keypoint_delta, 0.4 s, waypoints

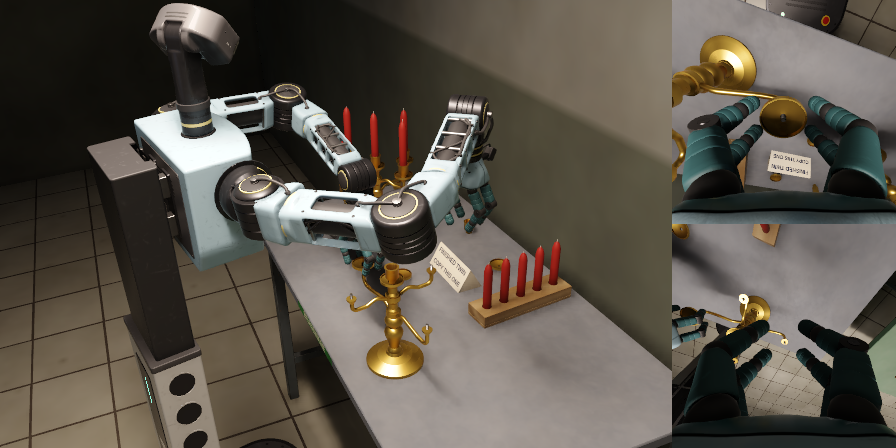R 209 688 1197, 0 100 0, 72 0 -69, 29, tips 19 -22 131, 19 22 131, -19 22 131, -19 -22 131. L 1 875 1348, 1 100 0, -59 0 81, 49, tips 19 33 131, 19 -33 131, -19 -33 131, -19 33 131. Base. Camera 1828, -3 50 87, 100 7 0

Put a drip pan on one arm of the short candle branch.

R500500500503500497497500503t499500500i500500500m500500500r500499500 L499470501498500505503500497t500500500i500499500m500499500r500501500 B500500500
